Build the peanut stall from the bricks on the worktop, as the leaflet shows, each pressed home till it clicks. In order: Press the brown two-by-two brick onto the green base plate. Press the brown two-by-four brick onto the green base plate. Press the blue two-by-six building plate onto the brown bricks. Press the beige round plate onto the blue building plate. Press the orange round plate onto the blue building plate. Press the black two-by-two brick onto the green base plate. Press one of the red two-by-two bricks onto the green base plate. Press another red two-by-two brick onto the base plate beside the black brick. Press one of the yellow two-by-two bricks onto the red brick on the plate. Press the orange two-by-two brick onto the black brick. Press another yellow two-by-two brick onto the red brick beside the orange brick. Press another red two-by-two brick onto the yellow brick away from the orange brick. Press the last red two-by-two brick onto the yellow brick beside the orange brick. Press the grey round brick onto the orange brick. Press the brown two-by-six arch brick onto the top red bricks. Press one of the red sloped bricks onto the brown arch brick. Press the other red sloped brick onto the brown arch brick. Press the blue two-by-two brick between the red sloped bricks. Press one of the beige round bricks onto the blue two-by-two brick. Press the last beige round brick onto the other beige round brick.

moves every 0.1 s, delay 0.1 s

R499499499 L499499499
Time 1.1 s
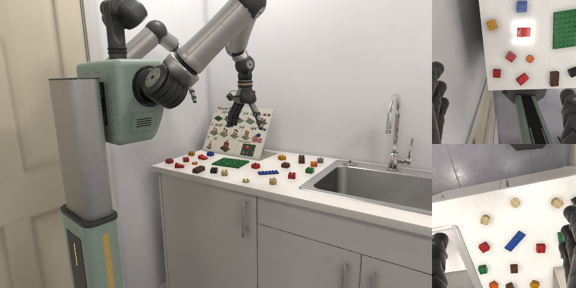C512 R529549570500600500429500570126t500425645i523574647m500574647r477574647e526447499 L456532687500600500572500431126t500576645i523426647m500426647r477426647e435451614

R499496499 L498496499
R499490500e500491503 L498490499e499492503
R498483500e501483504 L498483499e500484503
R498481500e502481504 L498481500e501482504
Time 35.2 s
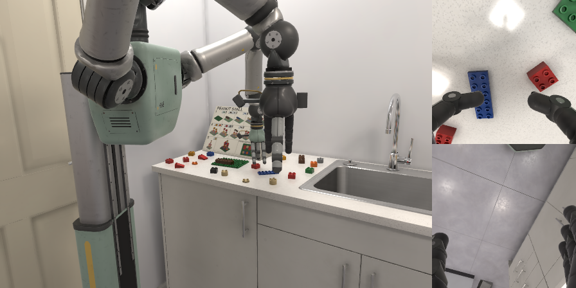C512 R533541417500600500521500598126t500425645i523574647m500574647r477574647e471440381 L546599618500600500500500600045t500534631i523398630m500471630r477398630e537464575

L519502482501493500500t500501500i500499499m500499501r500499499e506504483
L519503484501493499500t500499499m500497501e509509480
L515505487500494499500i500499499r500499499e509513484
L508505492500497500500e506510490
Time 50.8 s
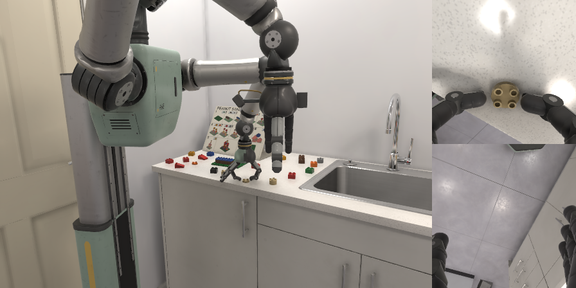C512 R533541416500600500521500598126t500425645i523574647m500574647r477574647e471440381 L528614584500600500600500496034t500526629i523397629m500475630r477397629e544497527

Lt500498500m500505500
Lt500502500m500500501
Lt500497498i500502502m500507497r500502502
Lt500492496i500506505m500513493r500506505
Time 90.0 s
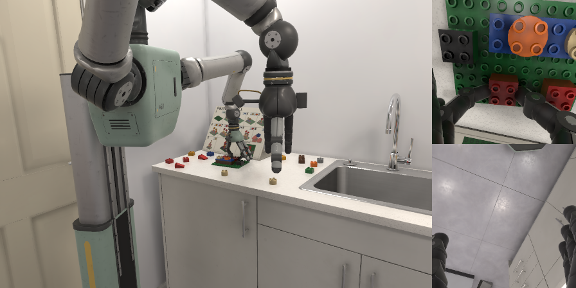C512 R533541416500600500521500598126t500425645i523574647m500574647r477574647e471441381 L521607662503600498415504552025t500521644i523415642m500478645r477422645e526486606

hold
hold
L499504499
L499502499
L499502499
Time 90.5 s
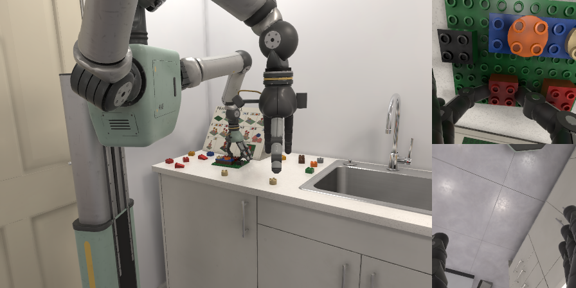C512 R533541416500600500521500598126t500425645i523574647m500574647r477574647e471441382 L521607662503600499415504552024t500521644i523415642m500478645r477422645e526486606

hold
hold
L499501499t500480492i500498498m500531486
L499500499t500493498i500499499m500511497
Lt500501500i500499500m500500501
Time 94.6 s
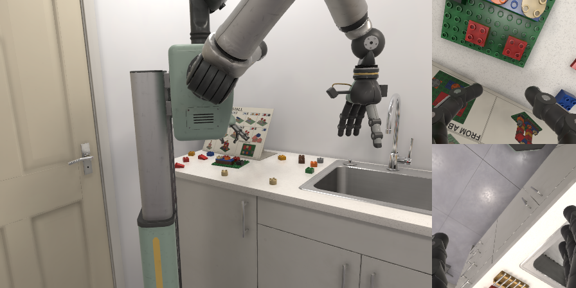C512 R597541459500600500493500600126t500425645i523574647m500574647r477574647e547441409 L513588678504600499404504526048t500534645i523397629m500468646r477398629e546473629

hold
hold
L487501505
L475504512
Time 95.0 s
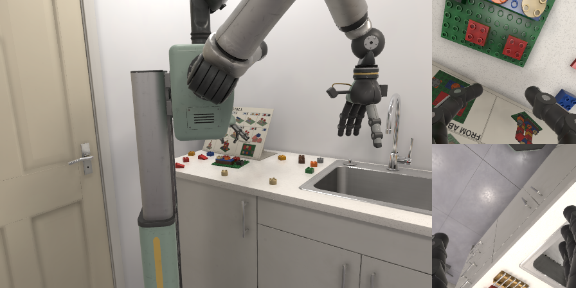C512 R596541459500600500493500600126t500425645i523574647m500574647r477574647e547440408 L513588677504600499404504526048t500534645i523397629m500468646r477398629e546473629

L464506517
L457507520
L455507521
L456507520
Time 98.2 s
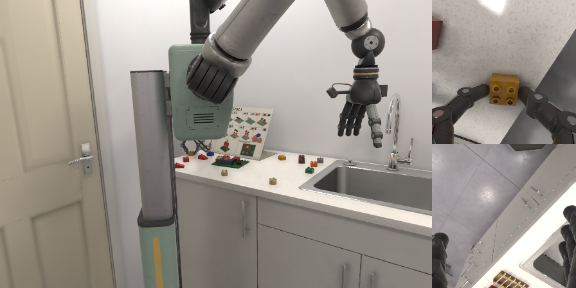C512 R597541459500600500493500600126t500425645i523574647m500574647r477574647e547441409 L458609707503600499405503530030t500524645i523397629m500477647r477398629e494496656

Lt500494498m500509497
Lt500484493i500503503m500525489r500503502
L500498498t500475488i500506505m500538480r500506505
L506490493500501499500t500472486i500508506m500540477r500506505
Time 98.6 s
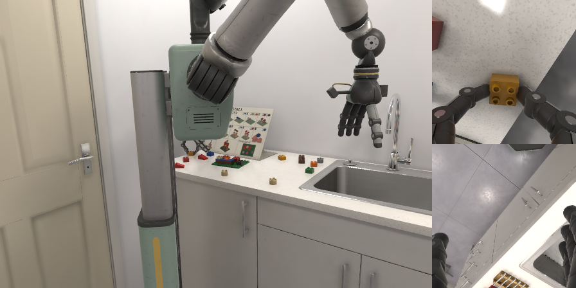C512 R597541459500600500493500600126t500425645i523574647m500574647r477574647e547441409 L458609706503600499405503530026t500522645i523399631m500479646r477400631e494496656

L515482487500502499500i500506505m500541477r500506505
L525481480500504500500t500473487i500506505r500506505
L534482473500505500500i500507505r500507505
L537485471500505500500i500505504r500506504
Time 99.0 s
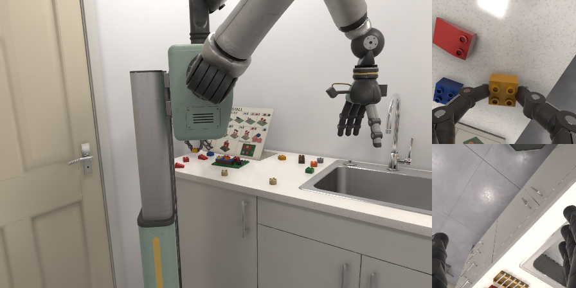C512 R596541459500600500493500600126t500425645i523574647m500574647r477574647e547441409 L466602700503600500406503535025t500521644i523407637m500479646r477407637e504491654

L537488471500505500500e544486485
L537489470500505500500i500503502r500504502e544487482
L537490470499505500500i500502501r500504502e541487480
L537491470499505500500r500504502e537488479
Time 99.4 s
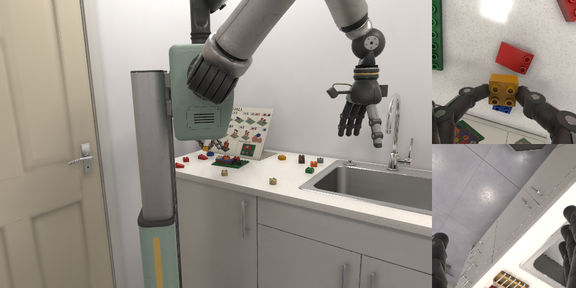C512 R597541459500600500493500600126t500425645i523574647m500574647r477574647e547441409 L483597688503600500409503542025t500521644i523412640m500479646r477413641e524484647

L538492470500505499500i500501501r500505502
L538494470500505499500i500503502r500505502
L536497471500505500500t500474488i500502501r500505502
L528502477499504500500i500500499r500504502
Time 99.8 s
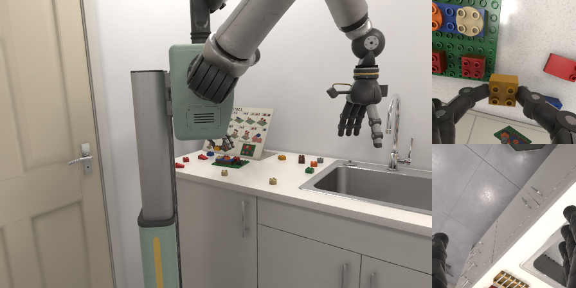C512 R597541459500600500493500600126t500425645i523574647m500574647r477574647e547440409 L500595675504600500413503548025t500521644i523414642m500479646r477419644e539478637

L517506486499503500500i500500499
L507506494i500503501
L501504498i500506503
Li500507503
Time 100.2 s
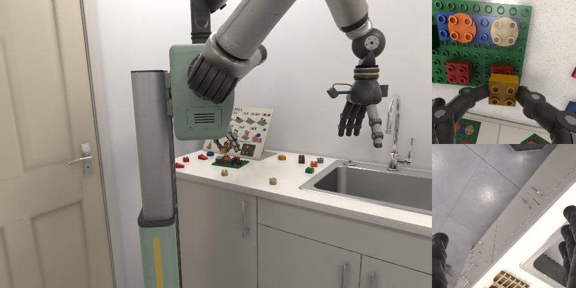C512 R597541459500600500493500600126t500425645i523574647m500574647r477574647e547440409 L506597670503600499414503552025t500521644i523416642m500479646r477422645e546477632

hold
hold
hold
hold
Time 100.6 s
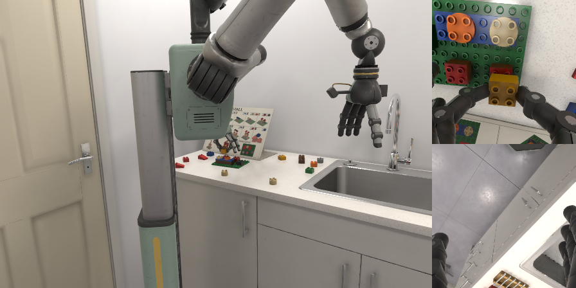C512 R597541459500600500493500600126t500425645i523574647m500574647r477574647e547440408 L506598670503600499414504551025t500521644i523422645m500479646r477423645e546478632

hold
L499499499
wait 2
L502505498
L504511497500500499500
L502510497
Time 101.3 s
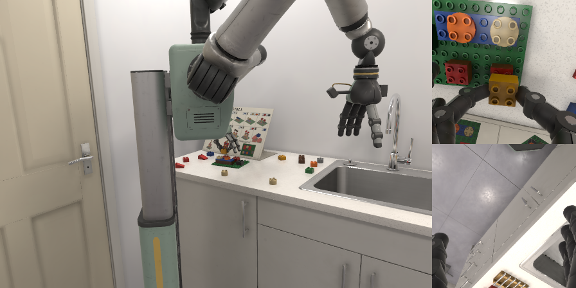C512 R597541459500600500493500600126t500425645i523574647m500574647r477574647e547440409 L507598670503600499414504551025t500521644i523422645m500479646r477423645e546478632

L500505499
L499502499500501500500
L499502499
L499505499
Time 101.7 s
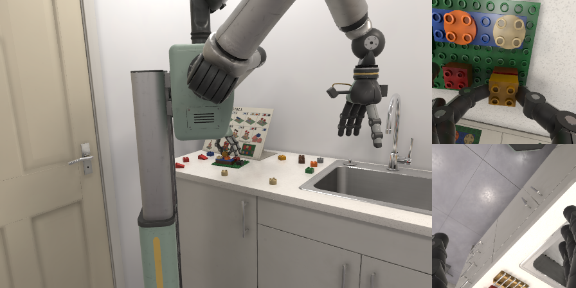C512 R597541460500600500493500600126t500425645i523574647m500574647r477574647e547440409 L508602670504600498415504552025t500521644i523422645m500479646r477423645e546480633

L499507499499500499500
L499508499
L500508499
hold
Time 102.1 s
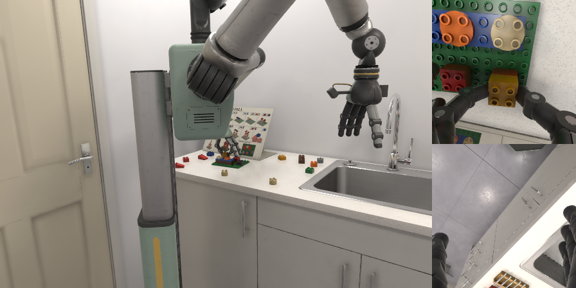C512 R597541459500600500493500600126t500425645i523574647m500574647r477574647e547440409 L507603670505600498415505552024t500520644i523422645m500478646r477423645e545481634

hold
L500504498
L500501498500500500500
hold
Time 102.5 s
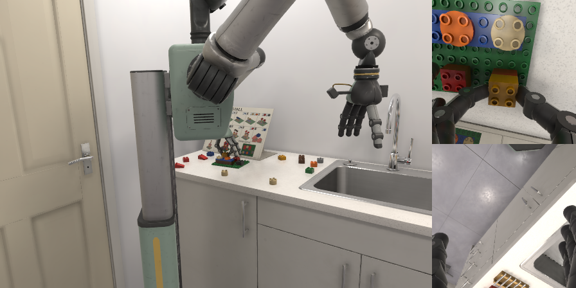C512 R597541459500600500493500600126t500425645i523574647m500574647r477574647e547440409 L508603670505600498415505552024t500521644i523422645m500478646r477423645e545481634

hold
hold
L499501499t500479492m500532485
L499500499t500493498m500512497
Lt500501500m500500501
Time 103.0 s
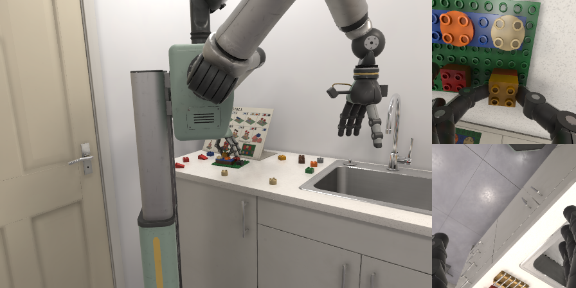C512 R597541459500600500493500600126t500425645i523574647m500574647r477574647e547440409 L508603670505600498415505552025t500521644i523422645m500478646r477423645e545481634

L500500498m500499500
Lt500501500
L499498499m500500499
L499493499t500503500i500498499m500498500r500498499
L501488498t500508500i500491496m500494500r500491495
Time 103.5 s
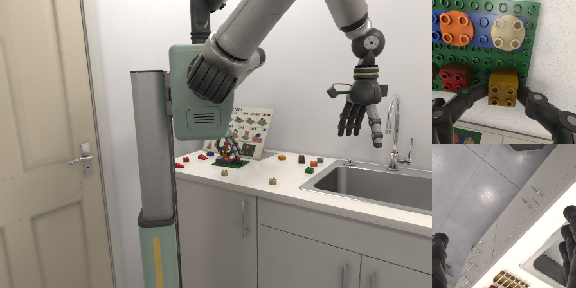C512 R597541459500600500493500600126t500425645i523574647m500574647r477574647e547440409 L508603669505600498415505552030t500523644i523422645m500476647r477423645e545481633

L509482496500503500500t500512500i500487493m500492500r500486492
L519479493500507500500t500508501i500486492m500494500r500486492
L533482488500511500500i500487491r500488492
L544487484500514501500i500489492r500490493
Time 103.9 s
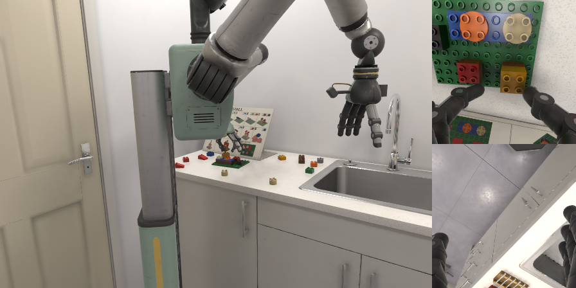C512 R596541459500600500493500600126t500425645i523574647m500574647r477574647e547440408 L512596668505600498417505556046t500532645i523411639m500469647r477410639e549476629

L549491483501516501500i500491493r500491493
L550494484501517500500
L550496483500517500500r500496497
L549498483500516500500
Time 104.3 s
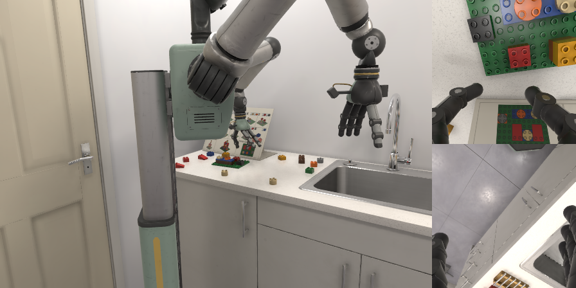C512 R597541459500600500493500600126t500425645i523574647m500574647r477574647e547440409 L533592661503600498433504574048t500534645i523399630m500468647r477399631e559472614

L550499483500517500500
L550500483500517500500
L550500483500517500500
L550500484500517499500
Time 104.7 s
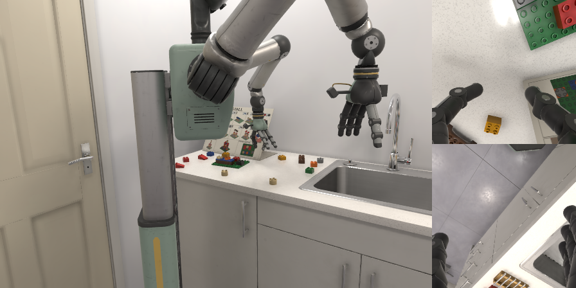C512 R597541459500600500493500600126t500425645i523574647m500574647r477574647e547440408 L555592654502600497453504588048t500534645i523398630m500468647r477397629e567473600

L550501484500516499500
L549502484501516500500
L550502484501517500500
L550502483500517500500
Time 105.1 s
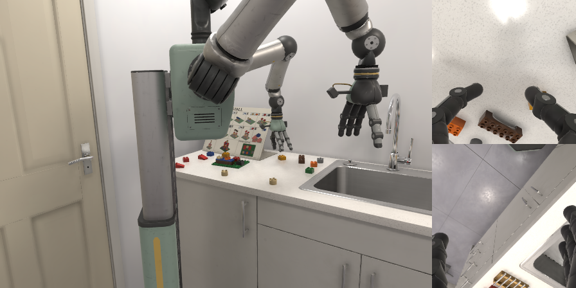C512 R597541459500600500493500600126t500425645i523574647m500574647r477574647e547440408 L577593647501600497476503597048t500534645i523398630m500468647r477397629e571475590

L550504483500516500500
L549506484500516499500
L549508485500516499500
L547510486501516499500e505526500
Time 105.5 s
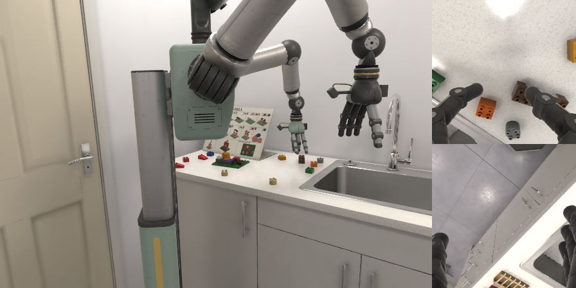C512 R597541459500600500493500600126t500425645i523574647m500574647r477574647e547440408 L599595640500600497501503600048t500534645i523398630m500468647r477397629e573480585

L534513489501512499500e504526501
L519513493500507500500e502520504
L508508497e501512504
hold
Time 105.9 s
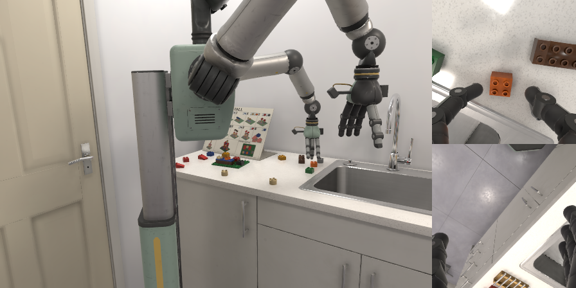C512 R597541459500600500493500600126t500425645i523574647m500574647r477574647e546441408 L615601635499600497519503598048t500534645i523398630m500468647r477397629e575489586

L498499500500500499500
hold
L500500499t500498500m500502500
L502507497t500494500m500505500e501512500
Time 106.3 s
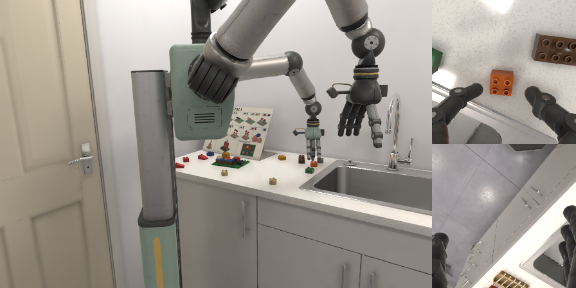C512 R597541459500600500493500600126t500425645i523574647m500574647r477574647e547440408 L615602635500600497520503598048t500534645i523398630m500468647r477397629e575490586

L503514495500501500500m500505500e502519499
L502514496t500494500m500505500e502519500
L501511498t500494500m500505500e501513503
L499507500t500494500m500505500
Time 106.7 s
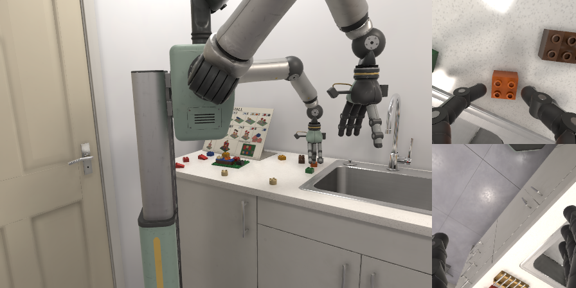C512 R597541459500600500493500600126t500425645i523574647m500574647r477574647e546440408 L617607634499600497521503598038t500528645i523398630m500473647r477397629e575496585

L498502500t500494500m500505500
Lt500494500m500505500
Lt500495498m500507498
Lt500485494i500504503m500524491r500503502
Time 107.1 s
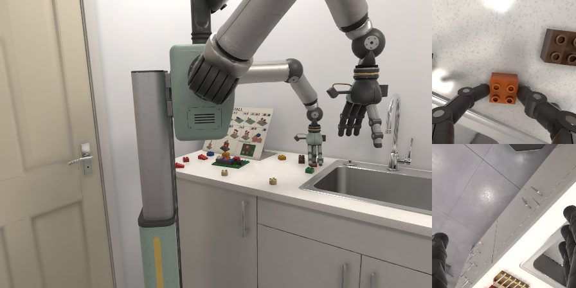C512 R597541459500600500493500600126t500425645i523574647m500574647r477574647e546440408 L617609634499600497520503598029t500523646i523398630m500477647r477397629e575497586

Lt500476489i500506505m500537481r500506505
L497498500t500473487i500506505m500541477r500506505
L489489500500501500500t500472487i500506505m500541477r500506505
L479480501500502500500t500473487i500506505r500506505
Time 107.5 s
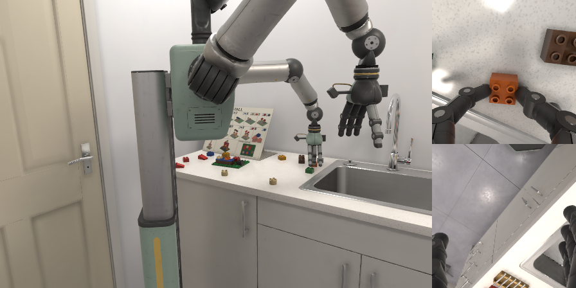C512 R597541459500600500493500600126t500425645i523574647m500574647r477574647e546440408 L616609634499600497520503598025t500521644i523403634m500478646r477402633e575497585

L465479503500504500500i500507505r500507505
L453483504500505500500i500507504r500507505
L448487505500505500500
L446490506500506500500i500506503r500504502
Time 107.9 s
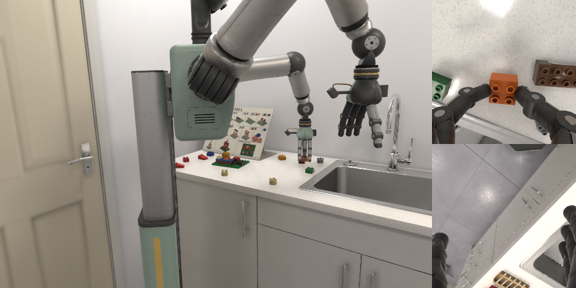C512 R597541459500600500493500600126t500425645i523574647m500574647r477574647e546440408 L603601635500600497526503597025t500521644i523411640m500478646r477410639e576490578

L445494507500506500500i500507504r500501501
L447495506500505500500i500507504r500501501
L445496506500505501500i500506503r500502501
L446497506500506501500r500500499e499500509
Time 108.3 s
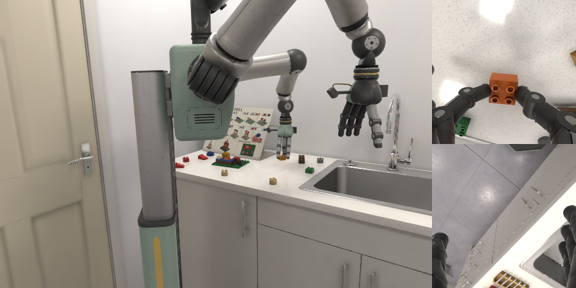C512 R597541459500600500493500600126t500425645i523574647m500574647r477574647e547440408 L580598638500600498534502594025t500521644i523418644m500478646r477412641e576489575

L445497506500506501500e498502515
L447497506500506500500
L446498506500505500500
L445498506500505500500
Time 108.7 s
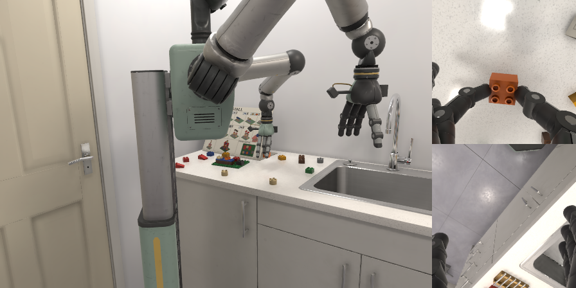C512 R597541459500600500493500600126t500425645i523574647m500574647r477574647e547440408 L557596641499600498542502591025t500521644i523422645m500478646r477417644e576489580

L447498506500506500500e494505528
L448499506500506501500e489494535
L459500504499504501500e490492530
L470501502499503501500
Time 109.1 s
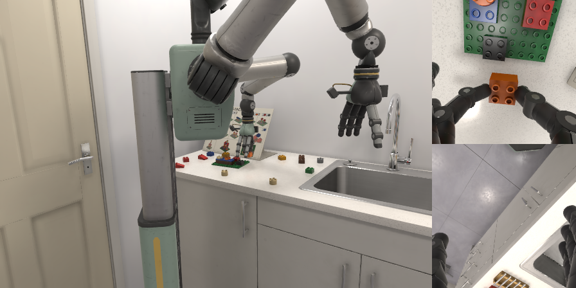C512 R597541459500600500493500600126t500425645i523574647m500574647r477574647e547441408 L534596644499600498549502587025t500521644i523422645m500478646r477417644e573490593

L485502501
L496502499
L500501499501500500500
hold
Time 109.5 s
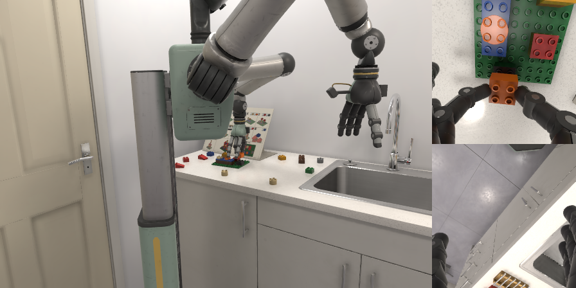C512 R597541459500600500493500600126t500425645i523574647m500574647r477574647e547440408 L526597645498600497552504586025t500521644i523422645m500478646r477417644e571490599

hold
hold
hold
hold
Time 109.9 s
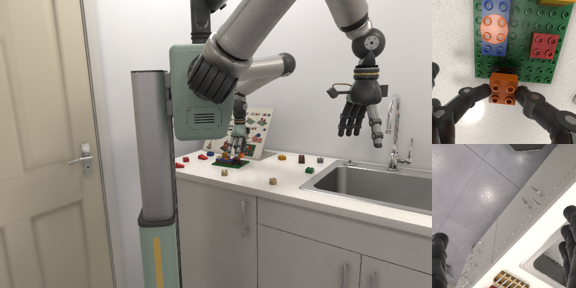C512 R597541459500600500493500600126t500425645i523574647m500574647r477574647e547440408 L526597645498600498552503586025t500521644i523422645m500478646r477417644e571491599

hold
hold
L498506500499500500500
L498512500498500501500
L498510500
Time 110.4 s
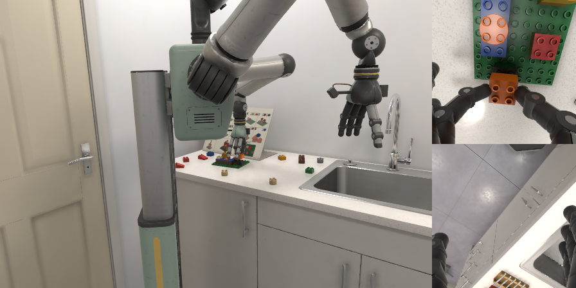C512 R597541459500600500493500600126t500425645i523574647m500574647r477574647e547440408 L526599645498600497552504586025t500521644i523422645m500478646r477417644e571491600

L499505500
L499503499
L499503499
L499505499
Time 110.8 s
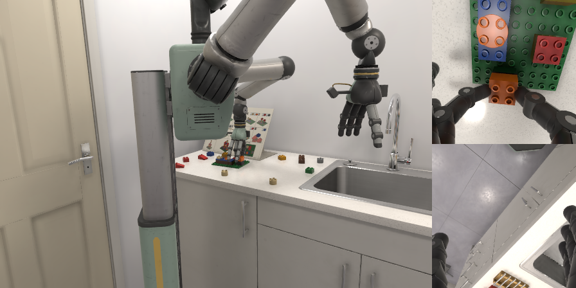C512 R597541459500600500493500600126t500425645i523574647m500574647r477574647e547440408 L526601645497600496552505586025t500520644i523422645m500478646r477417644e571494600

L499508499499500500500
L499509499
L499508499
hold
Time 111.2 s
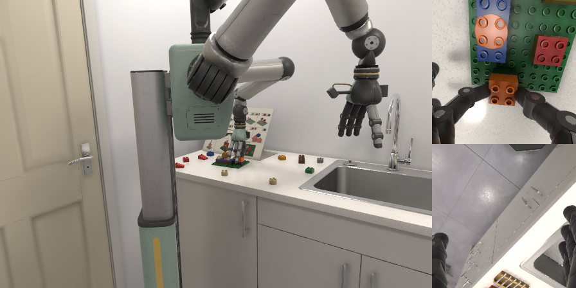C512 R597541459500600500493500600126t500425645i523574647m500574647r477574647e547440408 L526603645497600496552505586024t500520644i523422645m500478646r477417644e571495601

hold
L499505499
L499502499
L499502499500500500500
L499502499
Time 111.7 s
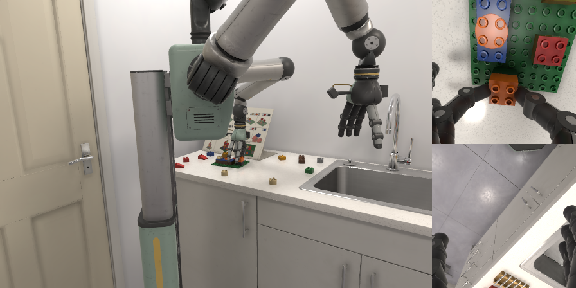C512 R597541459500600500493500600126t500425645i523574647m500574647r477574647e547441409 L526602645497600495552505586024t500520644i523422645m500478646r477417644e571495601

hold
hold
L499501499t500486495m500522492r500497498
Lt500499500m500501500r500499500
L499500499t500501500m500500501
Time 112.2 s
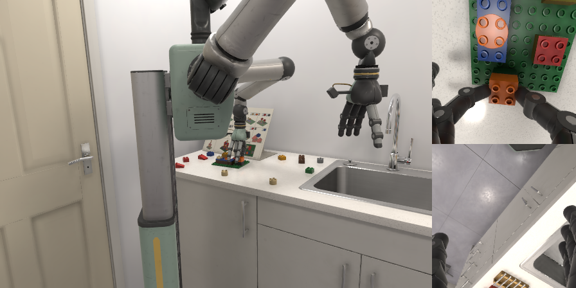C512 R597541459500600500493500600126t500425645i523574647m500574647r477574647e547440408 L526602645497600496552505586025t500521644i523422645m500478646r477417644e571495601

Lm500499500
hold
L499499499t500501500i500498499
L499494499t500506500i500493497m500496500r500495497
L501489500500499500500t500511500i500486492m500491500r500489493
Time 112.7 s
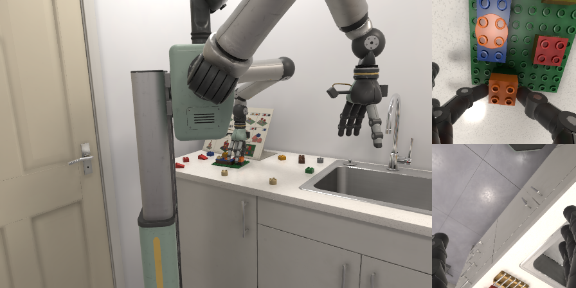C512 R597541459500600500493500600126t500425645i523574647m500574647r477574647e547440408 L526602645497600496552505586030t500523644i523421645m500476646r477416643e571495601

L511487500500495500500t500511500i500484490m500492500r500491494
L523489500500490500500t500507501i500485489m500496500r500489492
L536494501500485500500t500503501i500489492r500494495
L545500502500482500500i500493494
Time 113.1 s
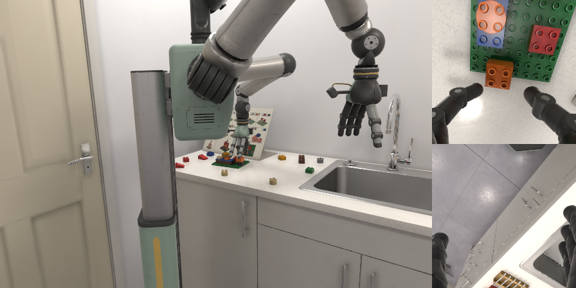C512 R596541459500600500493500600126t500425645i523574647m500574647r477574647e547440408 L531598645498600495545505589047t500533644i523405635m500468647r477407637e572490597

L550503504501480500500r500496497
L548503508501480500500i500499499
L548502512500480499500r500494495
L545502516501480499500i500497498
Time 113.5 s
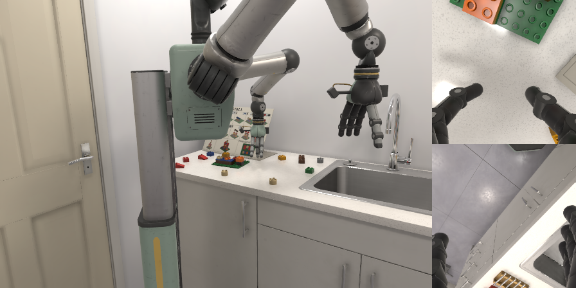C512 R597541459500600500493500600126t500425645i523574647m500574647r477574647e547440408 L552599647499600496518504598048t500534645i523401632m500468647r477404635e573487591

L543503523501479499500i500497497r500496496
L539503529501479500500e491498525
L535502535500480500500r500496496
L531502536500481499500r500496496
